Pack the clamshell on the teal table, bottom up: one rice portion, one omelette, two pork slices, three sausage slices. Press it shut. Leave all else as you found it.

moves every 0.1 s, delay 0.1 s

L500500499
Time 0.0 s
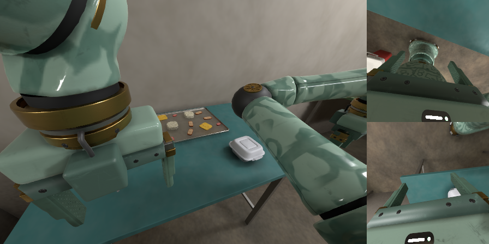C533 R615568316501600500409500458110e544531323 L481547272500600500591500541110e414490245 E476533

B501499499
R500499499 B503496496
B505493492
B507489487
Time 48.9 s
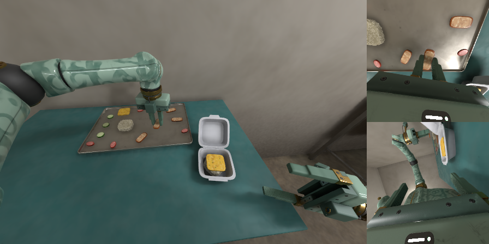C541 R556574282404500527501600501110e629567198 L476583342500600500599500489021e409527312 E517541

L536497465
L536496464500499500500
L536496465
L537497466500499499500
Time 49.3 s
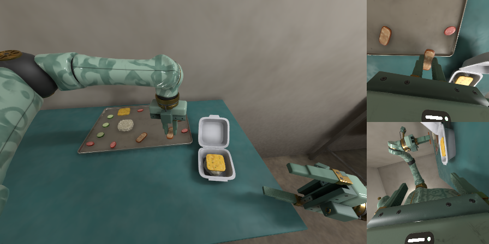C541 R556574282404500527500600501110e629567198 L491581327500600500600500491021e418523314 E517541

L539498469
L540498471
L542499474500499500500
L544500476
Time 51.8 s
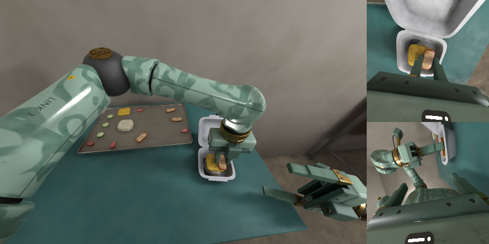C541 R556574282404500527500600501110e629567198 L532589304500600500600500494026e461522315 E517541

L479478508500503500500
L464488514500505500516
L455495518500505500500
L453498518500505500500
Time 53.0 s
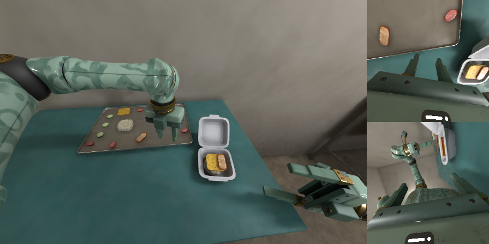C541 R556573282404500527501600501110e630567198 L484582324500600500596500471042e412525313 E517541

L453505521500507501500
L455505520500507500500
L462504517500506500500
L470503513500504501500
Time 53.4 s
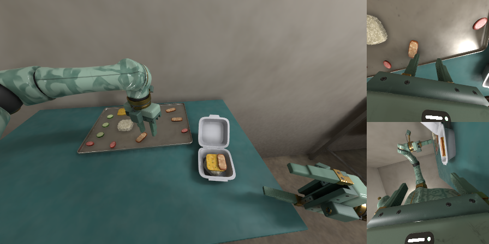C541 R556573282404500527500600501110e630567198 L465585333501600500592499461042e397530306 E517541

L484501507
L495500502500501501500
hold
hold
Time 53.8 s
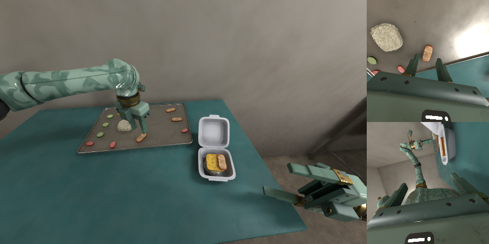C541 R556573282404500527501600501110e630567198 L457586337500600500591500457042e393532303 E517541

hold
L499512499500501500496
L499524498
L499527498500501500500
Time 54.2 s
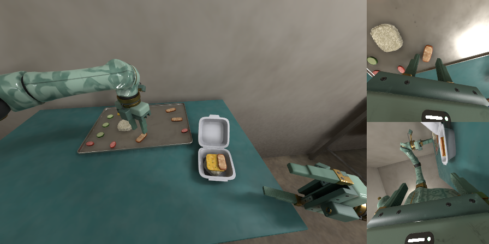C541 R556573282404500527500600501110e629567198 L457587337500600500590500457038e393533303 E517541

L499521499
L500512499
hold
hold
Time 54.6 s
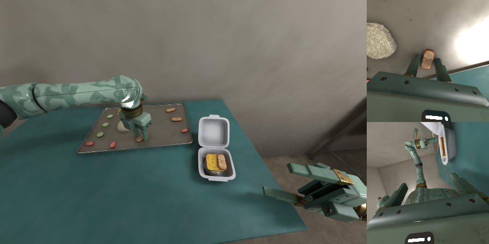C541 R556573282404500527501600501110e630567198 L457596336500600500590500456038e393537303 E517541

hold
L500501500500500500484
hold
hold
hold
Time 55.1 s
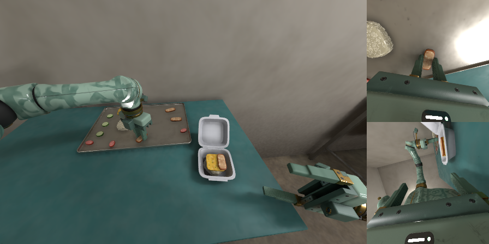C541 R556573282404500527500600501110e629567198 L457596337500600500590500456023e393537303 E517541

L500492499
L500478499
L507468497501499500500
L518468492501497500500
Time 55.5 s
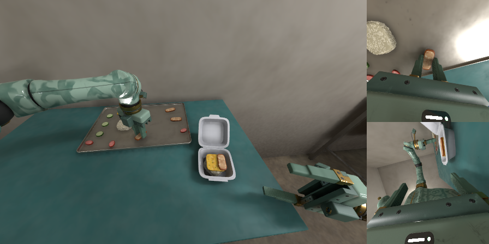C541 R556573282404500527500600501110e630567198 L457591336500600500590500456023e393535303 E517541

L532476486500494500500
L543487480499492500500
L549494477500491500500
L551496476500491499500
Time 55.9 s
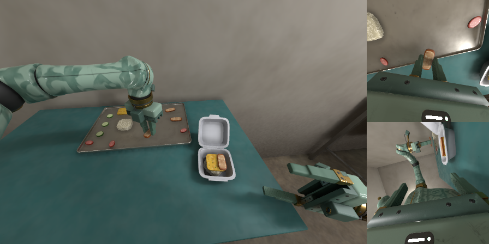C541 R555573282404500527500600501110e630567198 L472583330500600500594500465023e400529307 E517541

L551495476500491499500
L550496476500491499500
L551497476500492499500
L551498475500492499500
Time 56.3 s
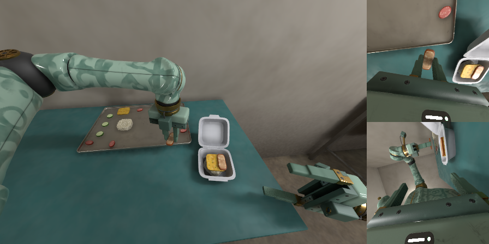C541 R555573282404500527500600501110e629567198 L493581320500600501597501477023e418523314 E517541

L550498475500492499500
L549500474500492499500
L545501475499493499500
L538501479499495499500
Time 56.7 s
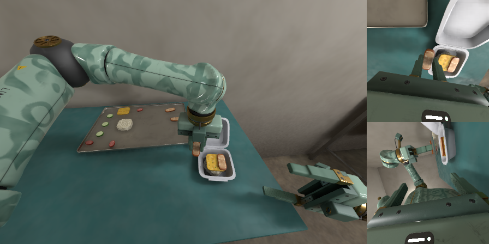C541 R555573282404500527500600501110e629567198 L514581309499600500599501489023e440518317 E517541

L526501486500496499500e526502498
L512500494e512502499
Le503502500
hold
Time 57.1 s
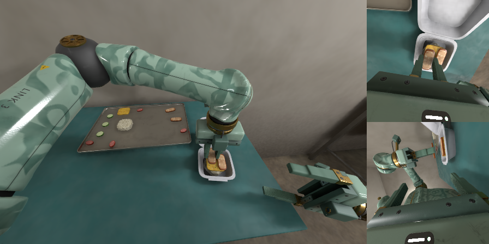C541 R556574282404500527500600501110e629567199 L523582304499600500600501494023e452517316 E517541

hold
hold
L499508499
L499516499
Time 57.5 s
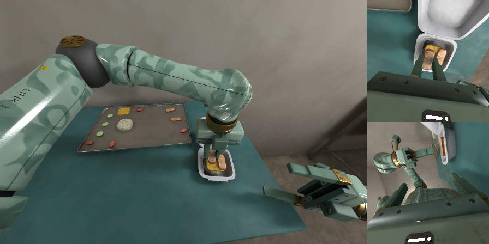C541 R556574282404500527500600501110e629567199 L523582305500600500600500494023e452518316 E517541

L499518500
L500514500
L500508499
L500502499500500500503
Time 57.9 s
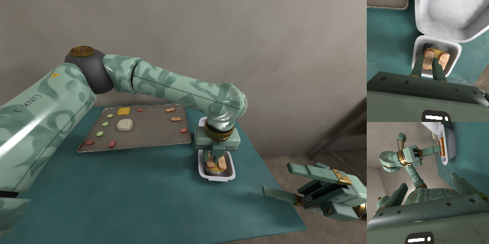C541 R556574282404500527500600501110e629567198 L523589305500600500600500494023e452522317 E517541

hold
L499497500
L497486500
L492476502500500500514
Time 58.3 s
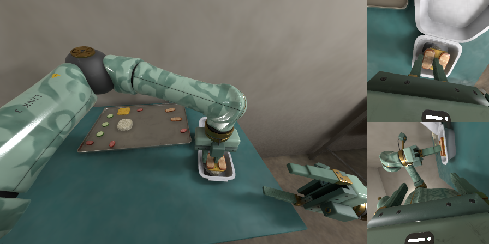C541 R556574282404500527500600501110e629567198 L522588305500600500600500494026e452522317 E517541

L477478506500498500500
L462488510500497500500
L453496512500496500500
L450499513500496500500
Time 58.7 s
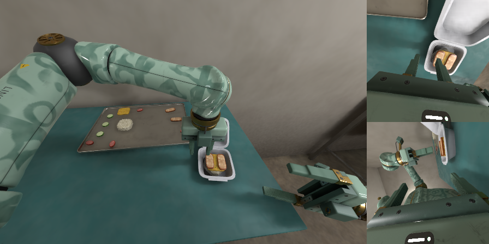C541 R556574282404500527500600501110e629567198 L511581308500600500600500496040e442517316 E517541

L449500512500495501500
L449502512500495501500e448507491
L449503511500495501500e449510488
L448504511500494501500
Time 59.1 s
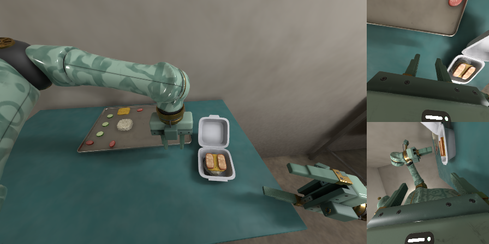C541 R556574282404500527500600501110e629567198 L490581313501600500600499503040e420518314 E517541

L448504512500494501500
L449504512500495501500
L449504511500495501500
L449504511500494501500
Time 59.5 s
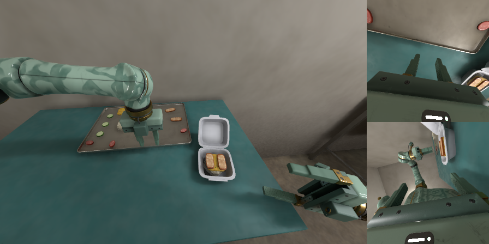C541 R556574282404500527500600501110e630567198 L469583318501600500599499511040e400523306 E517541

L448503511500494501500
L448504512500495501500
L448504512500495501500
L450504511500495501500
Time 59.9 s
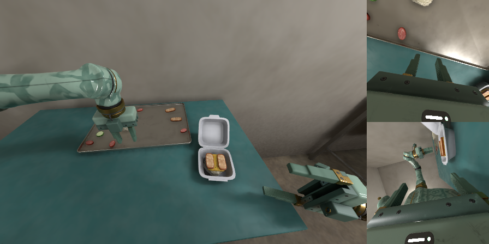C541 R556574282404500527500600501110e630567198 L448585323501600500598499519040e383529293 E517541

L457503509500495501500
L466502507500496501500
L481501504
hold
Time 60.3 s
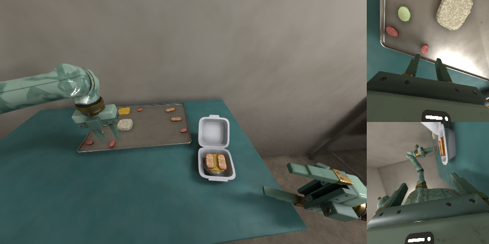C541 R556574282404500527501600501110e630567198 L432586326501600500597499525040e375534282 E517541

L499500500
hold
hold
L498512502500500500493
L496524504
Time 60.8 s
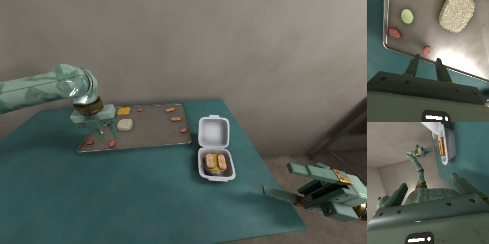C541 R556574282404500527501600501110e630567198 L431586327500600500597500525040e374534281 E517541

L495527503
L497522501
L499512500
L500504499
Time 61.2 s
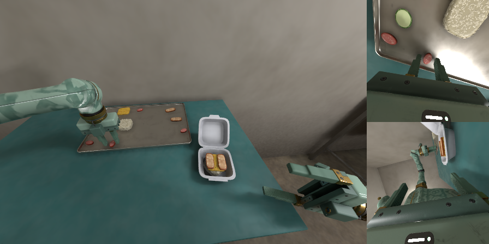C541 R556574282404500527501600501110e630567198 L430596328500600500597500525033e374536281 E517541

hold
hold
L500501500500500500486
hold
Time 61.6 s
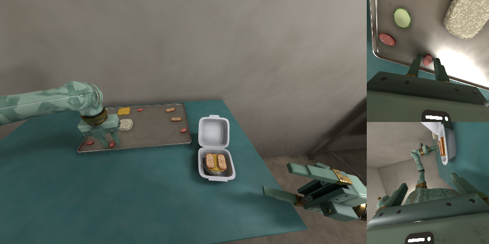C541 R556574282404500527501600501110e629567199 L430597328501600500597499525028e374537281 E517541

hold
L500501500500500501497
hold
hold
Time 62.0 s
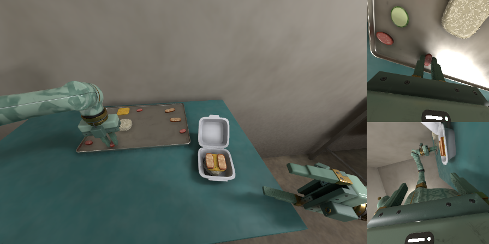C541 R556574282404500527500600501110e629567199 L430597328500600500597500525017e374537282 E517541

L500498499
L500486499
L502472499
L512467497500501500500
L524472494500502500500
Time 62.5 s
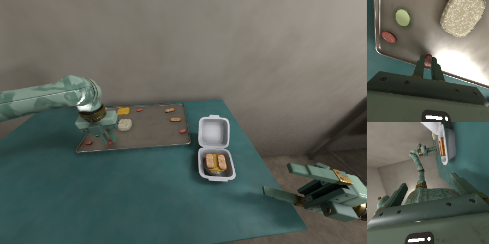C541 R556574282404500527500600501110e630567198 L430591328500600500597500525017e374536281 E517541

L538482492500504500500
L548491489500505500500e523484529
L553495487500505500500e529482532
L553495486500505499500e533482531
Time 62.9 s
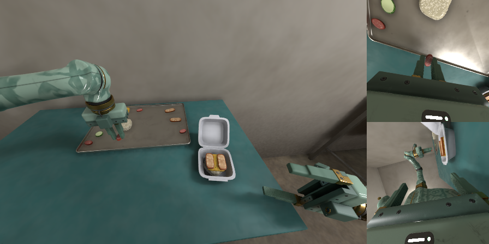C541 R556574282404500527501600501110e630567198 L444583324499600500598500520017e381530290 E517541

L553495486500505499500
L553496487500505499500
L553496487500505499500
L553496487499505499500
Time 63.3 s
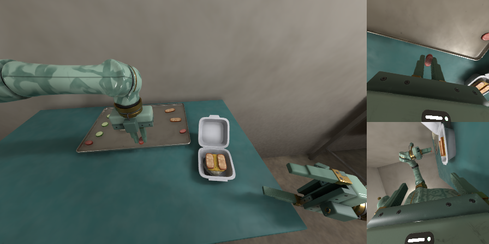C541 R556574282404500527501600501110e629567199 L466582319499600501599501513017e396523303 E517541

L553496487499505499500
L554496487500505499500
L554497487500505499500
L554498488500505499500
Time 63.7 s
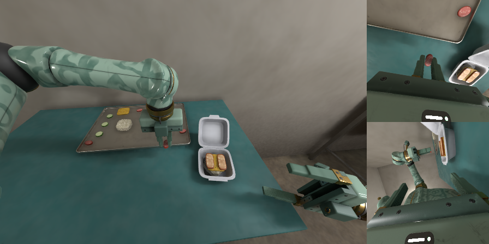C541 R556574282404500527501600501110e629567199 L489580314499600500600501505017e417518313 E517541

L553499488500504499500
L554500488500504499500
L554500488500504498500
L552501489500504498500
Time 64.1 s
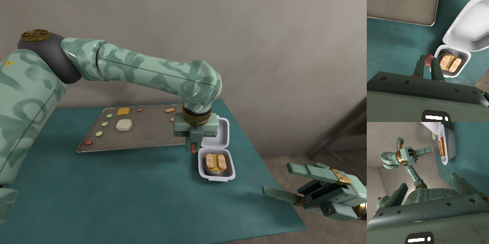C541 R556574282404500527501600501110e629567199 L511580308499600500600501499017e440515316 E517541

L545501490500504499500e543506496
L535501492e534508496
L520500496501501499500e519504497
hold
